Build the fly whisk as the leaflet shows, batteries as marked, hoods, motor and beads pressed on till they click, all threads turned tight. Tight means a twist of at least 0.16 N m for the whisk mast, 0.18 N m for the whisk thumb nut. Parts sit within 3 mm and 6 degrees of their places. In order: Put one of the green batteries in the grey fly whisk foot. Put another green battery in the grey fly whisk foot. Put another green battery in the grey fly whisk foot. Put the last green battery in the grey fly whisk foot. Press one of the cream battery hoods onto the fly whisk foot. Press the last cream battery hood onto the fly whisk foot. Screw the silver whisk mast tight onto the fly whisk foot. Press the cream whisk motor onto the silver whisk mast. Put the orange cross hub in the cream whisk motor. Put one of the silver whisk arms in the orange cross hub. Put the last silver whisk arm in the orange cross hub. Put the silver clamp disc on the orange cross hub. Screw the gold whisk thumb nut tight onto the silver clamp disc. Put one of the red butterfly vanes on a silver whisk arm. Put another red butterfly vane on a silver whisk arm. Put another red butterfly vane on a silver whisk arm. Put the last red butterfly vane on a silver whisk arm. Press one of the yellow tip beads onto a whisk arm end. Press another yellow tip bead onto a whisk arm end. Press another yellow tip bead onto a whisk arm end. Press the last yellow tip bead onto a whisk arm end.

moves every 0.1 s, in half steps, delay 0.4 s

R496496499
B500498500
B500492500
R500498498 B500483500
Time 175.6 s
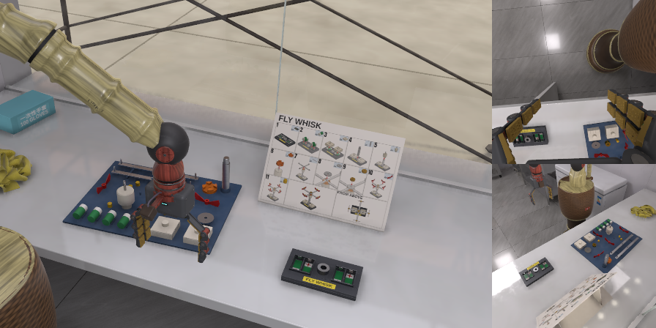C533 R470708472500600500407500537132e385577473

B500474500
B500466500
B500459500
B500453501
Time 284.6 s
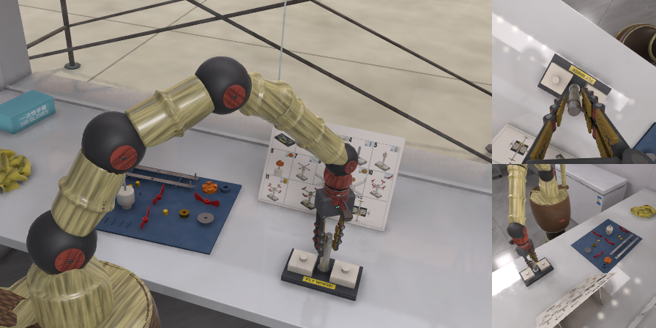C533 R568747524501600501407501464034e493612484

hold
hold
hold
hold
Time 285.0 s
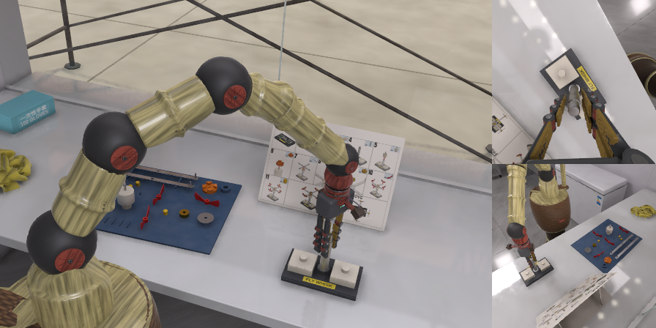C533 R568747524500600501422501438033e494611484

hold
R496496499500508500500
R496496499500548500500
R496496499500592500500
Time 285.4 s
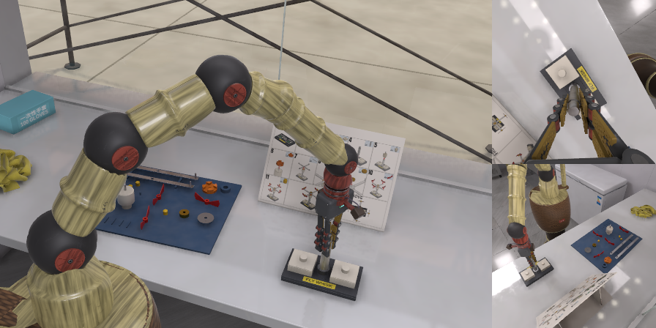C533 R568747524501600501422501437023e494611484

R496496499500612500500
R496496499500616500500
R497496497502618500500
R497496497502618500500
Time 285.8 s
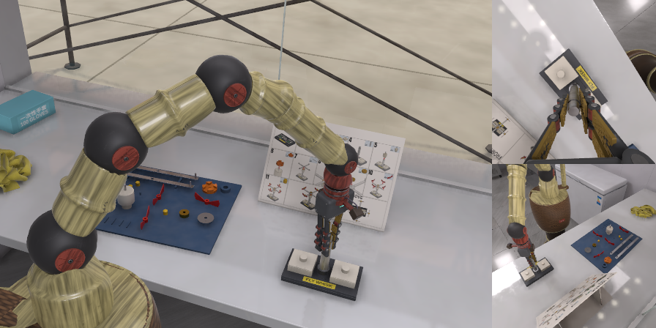C533 R568747524501600501414501449023e494611484

R498496500500618500500
R496496499500618500500
R497496497500618500500
R497496497500618500500
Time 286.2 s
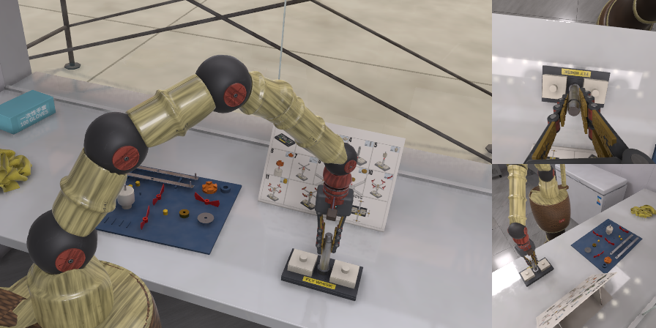C533 R568747524501600499404501529023e494611484

R497496497500618500500
R497496497500618500500
R497496497500618500500
R497496497500618500500
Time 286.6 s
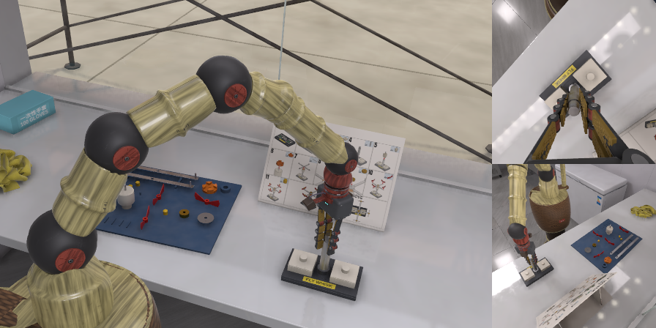C533 R568747524500600499459501591023e494612485

R497496497500618500500
R497496497500618500500
R497496497500618500500
R497496497500618500500
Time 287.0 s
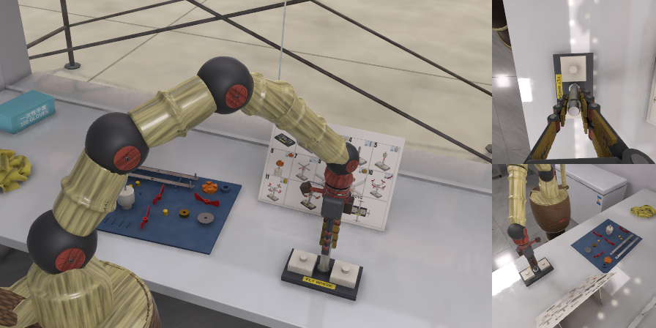C533 R568747524499600499543501590023e494612485

R497496497500618500500
R497496497500616500500
R497496497500616500500
R497496497500610500500
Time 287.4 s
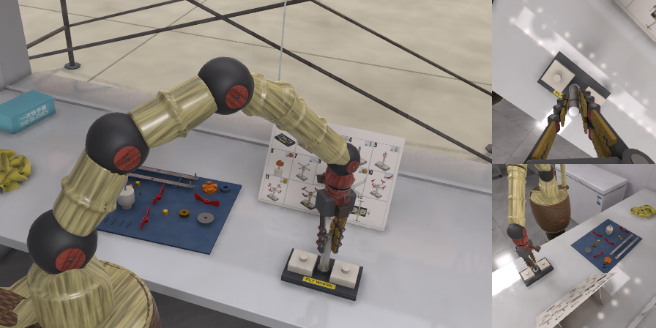C533 R568747524498600500596502527023e495612484

R497496497500572500500
hold
hold
hold
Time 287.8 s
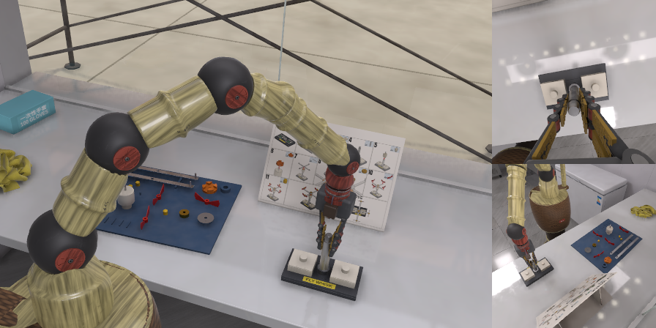C533 R568747524499600501584501445023e494612484

R496496499500500500511
hold
hold
hold
hold
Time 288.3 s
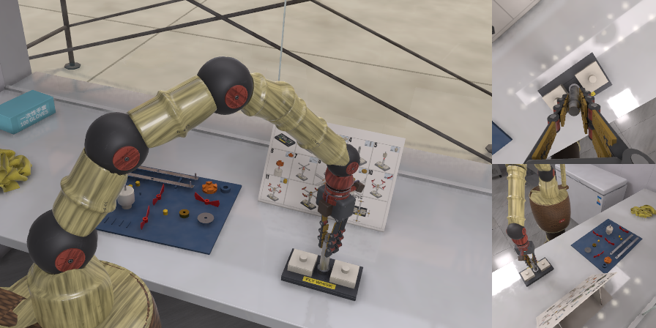C533 R568747524499600501562501422023e494612484

hold
R499496498500474500500
R497496497500428500500
R496496499500394500500
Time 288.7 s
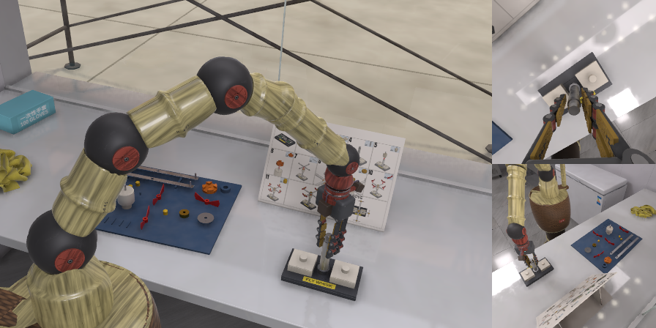C533 R568747524499600501562501422034e494612484

R496496499500384500500
R498496500500382500500
R499496498500382498500
R497496497500382498500
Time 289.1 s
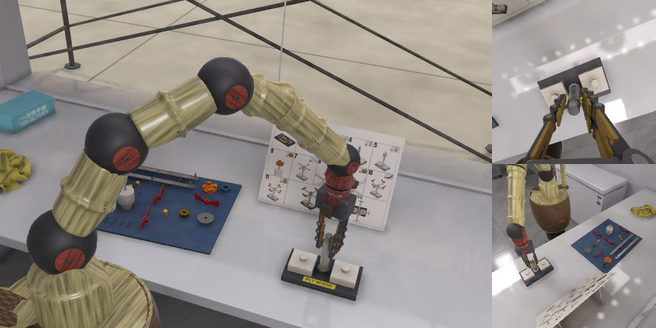C533 R568747524499600501584502447034e495612484

R497496497500384500500
R496496499500384500500
R498496500500382500500
R498496500500382500500
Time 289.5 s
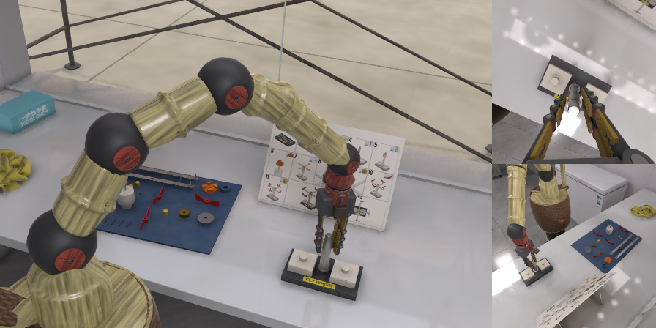C533 R568748524499600500596501529034e495612484

R499496498498382500500
R499496498498382500500
R498496500500382500500
R498496500500382500500
